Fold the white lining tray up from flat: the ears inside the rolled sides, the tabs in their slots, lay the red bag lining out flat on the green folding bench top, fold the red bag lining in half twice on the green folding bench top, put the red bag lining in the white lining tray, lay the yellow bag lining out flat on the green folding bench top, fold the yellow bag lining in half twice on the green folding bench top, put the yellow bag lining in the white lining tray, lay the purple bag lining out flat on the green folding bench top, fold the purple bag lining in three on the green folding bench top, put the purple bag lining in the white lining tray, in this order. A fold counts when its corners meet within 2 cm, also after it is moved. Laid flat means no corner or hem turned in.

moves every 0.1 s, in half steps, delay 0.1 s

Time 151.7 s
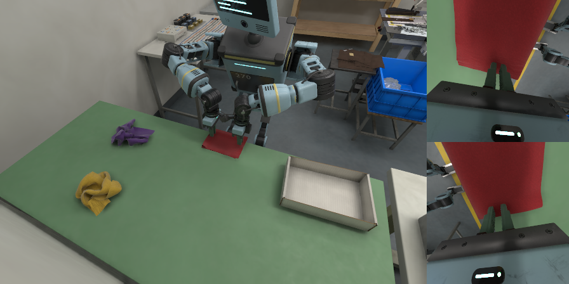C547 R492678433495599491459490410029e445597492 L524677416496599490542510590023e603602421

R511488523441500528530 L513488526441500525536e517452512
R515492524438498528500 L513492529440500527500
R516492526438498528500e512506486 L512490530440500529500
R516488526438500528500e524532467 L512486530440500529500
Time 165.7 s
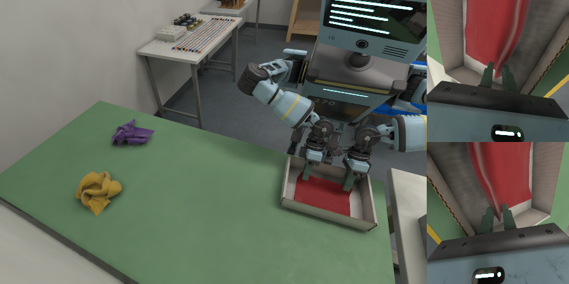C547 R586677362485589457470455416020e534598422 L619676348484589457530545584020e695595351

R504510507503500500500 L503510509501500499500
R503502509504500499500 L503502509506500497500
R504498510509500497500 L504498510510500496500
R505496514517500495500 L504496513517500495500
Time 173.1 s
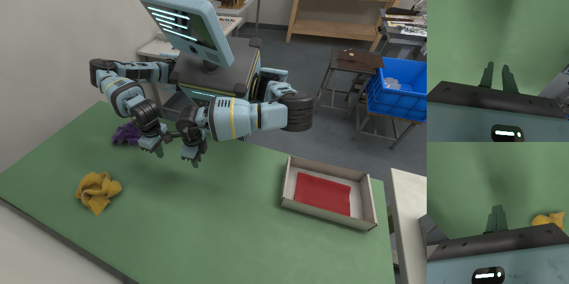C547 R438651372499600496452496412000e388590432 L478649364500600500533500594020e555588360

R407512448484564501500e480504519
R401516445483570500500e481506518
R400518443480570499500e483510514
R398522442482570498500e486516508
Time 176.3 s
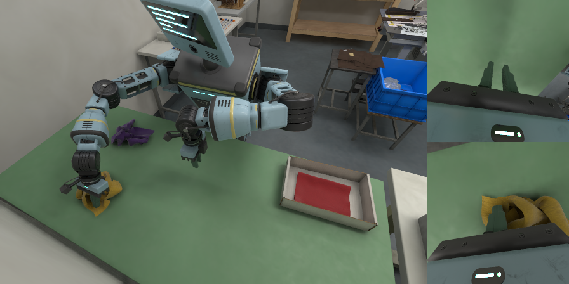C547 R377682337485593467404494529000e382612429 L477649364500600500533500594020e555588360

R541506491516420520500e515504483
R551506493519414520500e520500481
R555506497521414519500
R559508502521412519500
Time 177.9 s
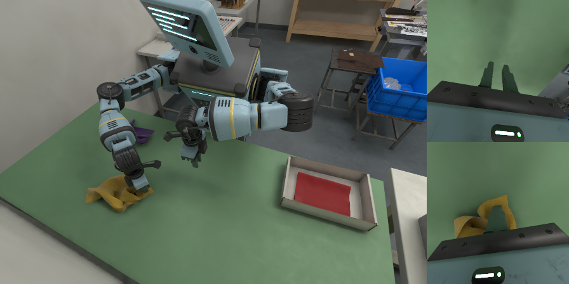C547 R424683358499600499567500426000e388610424 L478649364500600500533500594020e555588360

R547508585501446499500e474486528
R536506573501462499500
R522508556503476500500
R510506531
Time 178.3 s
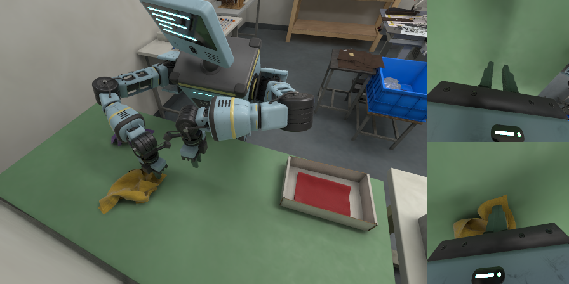C547 R433683372500600499588500452000e384608429 L477649364500600500533500594020e555588360

hold
R501508504
hold
hold
B494503500
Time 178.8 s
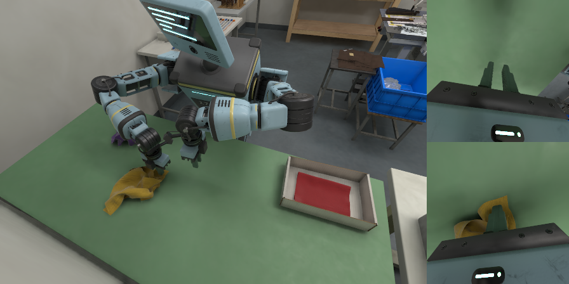C547 R434683376500600499589500455000e383607430 L478649364500600500533500594020e555588360

B484508500
B472513499
B462518499
B453522498
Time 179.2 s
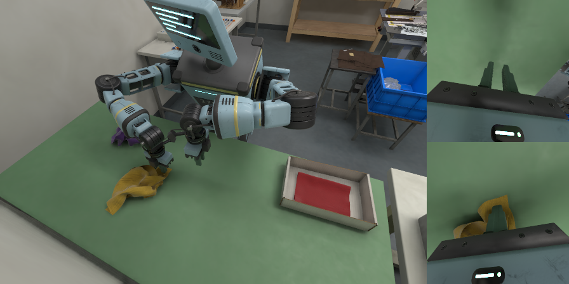C547 R440683381500600499589500455000e391607438 L484649369500600500534500594020e563588368

B447525498
B444527498
B441528498
B442528498
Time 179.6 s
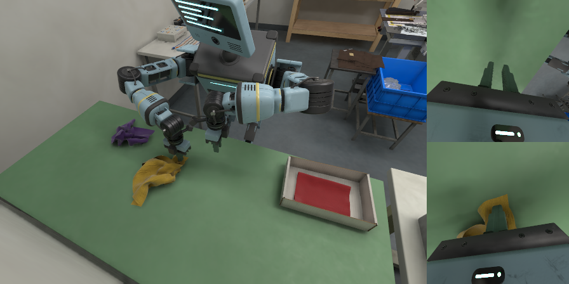C547 R459683399500600499589500455000e411608456 L503649387500600500534500594020e582588385

B445526499
B451523499
B457520499
B466516499
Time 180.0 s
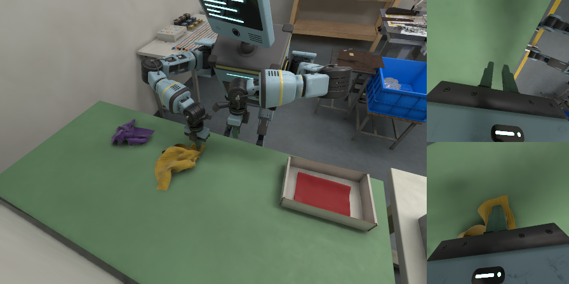C547 R478683416499600499589500454000e429608472 L522649403500600500534500594020e600588400

B477511499
B488506499
hold
hold
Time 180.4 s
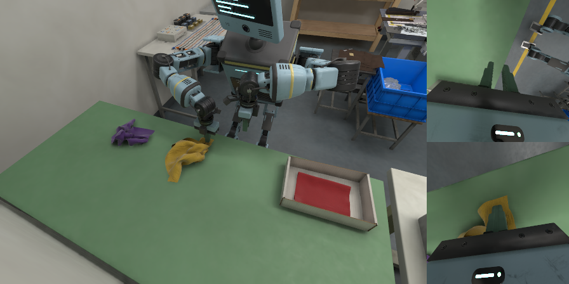C547 R486683423499600499589500454000e435608477 L529649410500600500535500594020e606588405

hold
hold
hold
hold
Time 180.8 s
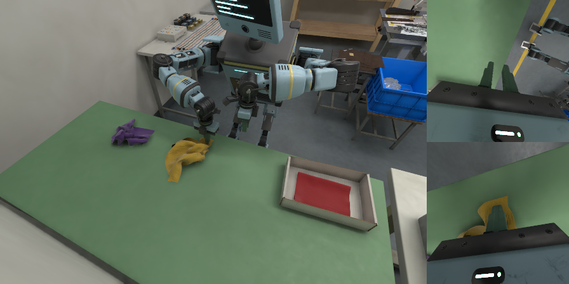C547 R485683422500600499589500454000e435608477 L528649409500600500535500594020e605588405

R501500501500500500500
R505500511
R512502527
R518502546
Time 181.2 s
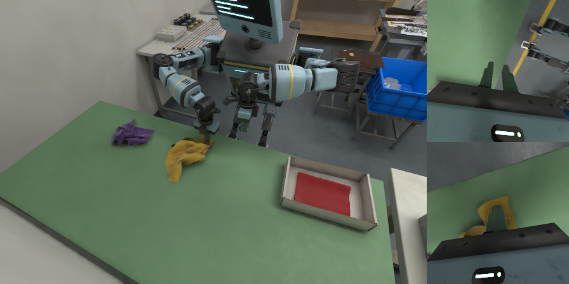C547 R486683424500600499589500454000e434607478 L528649409500600500535500594020e605588405

R525502559
R528502562e494488511
R525500556
R519498540
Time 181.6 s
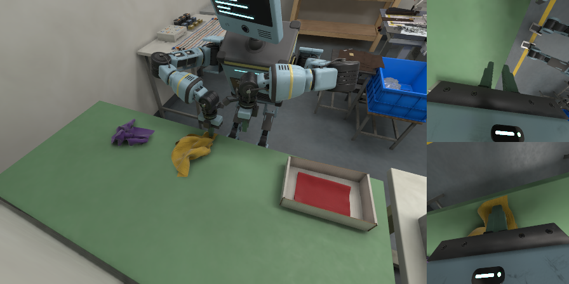C547 R491683436500600499589500454000e432605480 L528649410500600500535500594020e605588405

R508490523500500497540
R498470513495498486540
R490452512487498471540e448498574
R482462519479496454540e426514617
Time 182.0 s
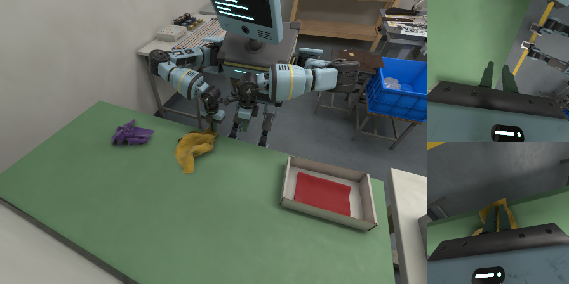C547 R493678440507600496589492455022e426605489 L528649409500600500535500594020e605588405

R479480525472494438535e422548648 Le500500500
R477496528471494434500e433572659
R478502523472494441500
R484508518479496454500
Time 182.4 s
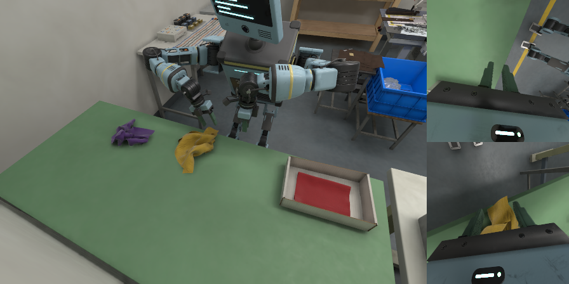C547 R488674445548585478577447464064e413617519 L528649410500600500535500594020e605587405

R491508508488498476500
hold
hold
R500500500500500500500
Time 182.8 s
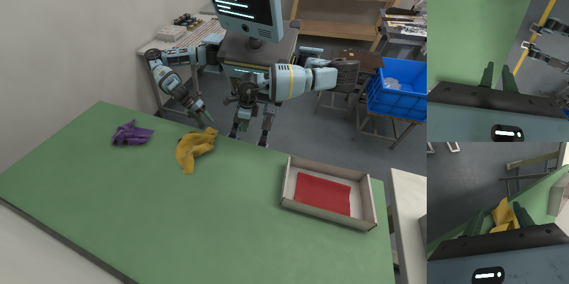C547 R487675447561574473568433470064e412621526 L528649409500600500535500594020e605588405

hold
hold
B500499500
B500496500
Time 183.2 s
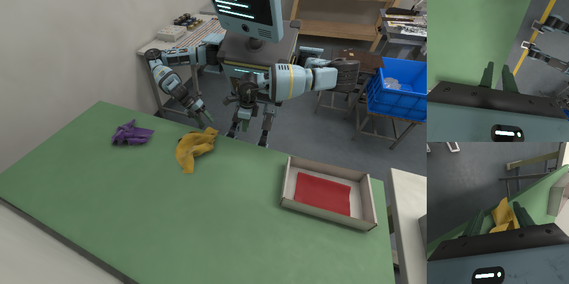C547 R486675447561574473568433470064e412621526 L528649409500600500535500594020e605588405

B500491500
B500485500
B500479500
B500474500
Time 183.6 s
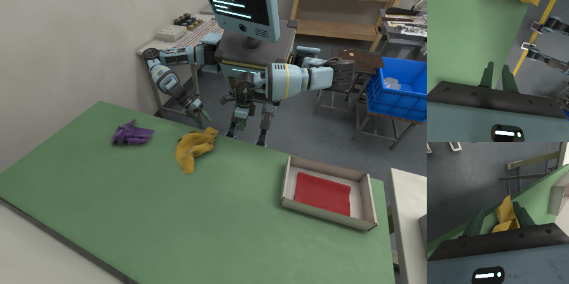C547 R481675449561574473568433470064e406621528 L523649412500600500535500594020e600588407

B500470500
B500467500
B500465499
B500464499
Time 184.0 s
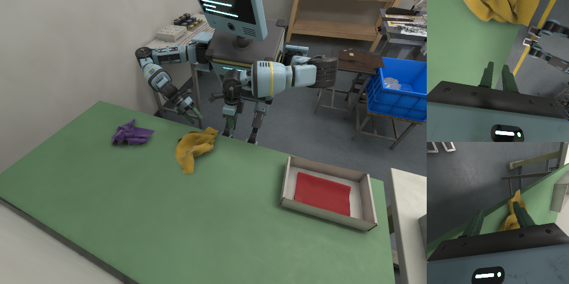C547 R468675455561574473568433470064e394621534 L510649418500600500535500594020e587588413

B500464500
B500465500
B500467500
B500469500
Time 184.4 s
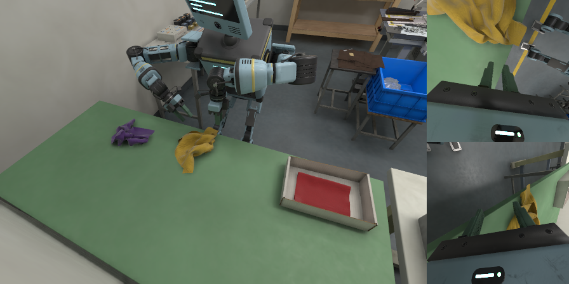C547 R454675462561574473568433470064e380621540 L496649424500600500535500594020e573588419

B500472500
B500477500
B500482500
B500488500
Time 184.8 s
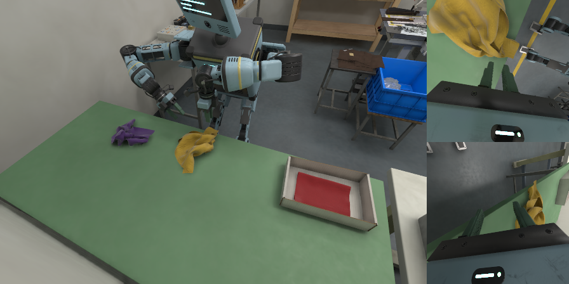C547 R445675466561574473568433470064e370621545 L487649428500600500535500594020e564588423

B500493500
hold
hold
hold
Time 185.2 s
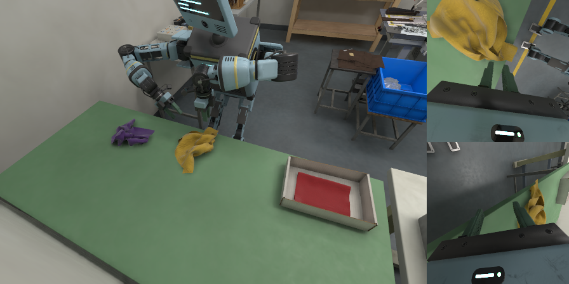C547 R443675467561574473568433470064e369621545 L485649429500600500535500594020e562587424

R500484500 L506506503501518507540
R493466501504504502460 L513512507504538516540
R476446504517514512460 L524522513506560527540
R455434507531528521460 L531530518506576536500e592556487
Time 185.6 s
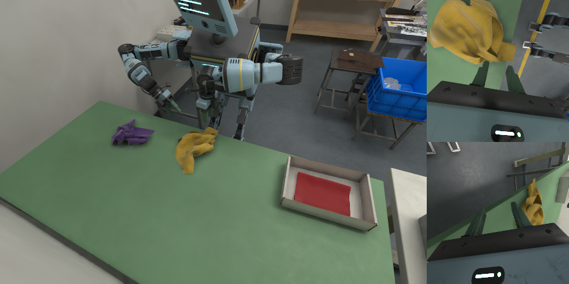C547 R441668467557578474568437463041e369618546 L488652430489599503558503582053e571593422

R430430511543544531460 L532536519502586542500e599562494
R412432514550556541500 L531540521494586547500
R403432514548564548500e515426469 L532546519487584548500
R408436516542566548500e518428469 L532550519483582549500
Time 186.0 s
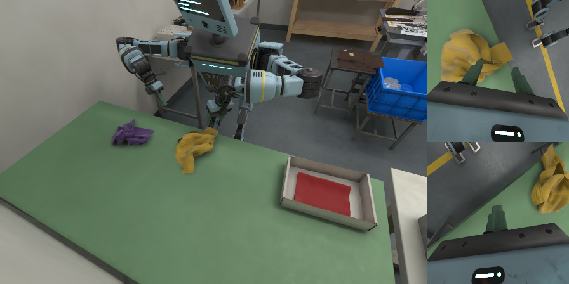C547 R427656469531594485562468428000e370609544 L494659434466593514588526540064e587604421

R425448513531554542500 L531552518479576550500
R447464508520538530500 L528552518477568549500
R472480505511520517500 L524544516478556540500
R487492501505508509500 L518536513481544535500
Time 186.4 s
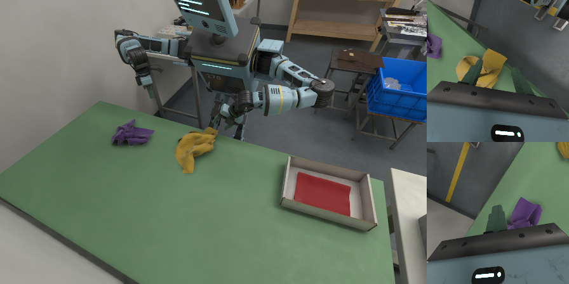C547 R412646471501600499536499407000e373596538 L500671438443578525577561482064e609622429

L511522509488526522500
hold
R499500501
hold
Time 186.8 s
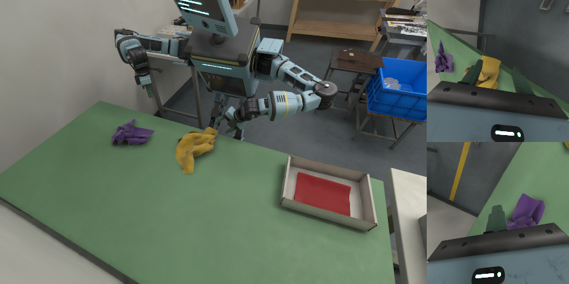C547 R412646471500600500535500406000e373596538 L502673439439574527567567470064e613625431

hold
hold
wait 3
L494512503
L489524505500500503500
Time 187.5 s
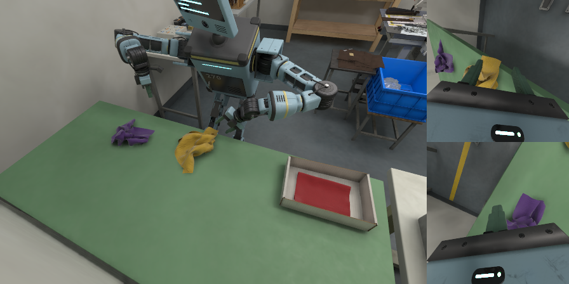C547 R412645471500600500536500407000e373596538 L501674439439574527568567470064e612626431

L479540509503500506500e483514491
L471548510503500506500
L463542510501500504500
L459526512501500504490
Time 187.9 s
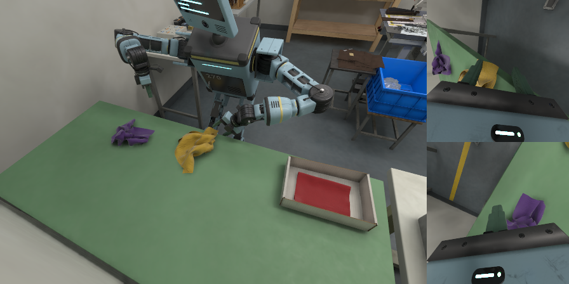C547 R412645471500600500536500407000e373596538 L497682441436572529565570471064e609629429

L466506510
L477492511500500500482
L491484505
L500482503500500500481
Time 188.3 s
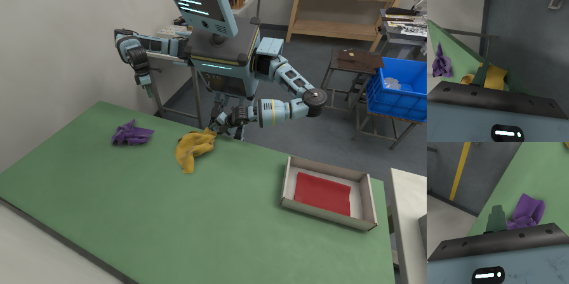C547 R412645471500600500536500407000e373596538 L490683443436571529565571471038e602631426

L504486499
L507492496500500500490
L507496493500500500479
L507498493
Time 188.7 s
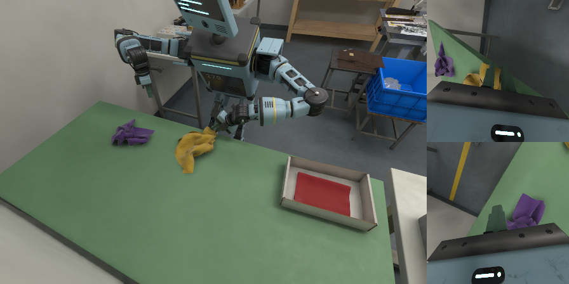C547 R412645471500600500536500407000e373596538 L491680443435571529564571471002e604630426

L507500493
L506502495
hold
hold
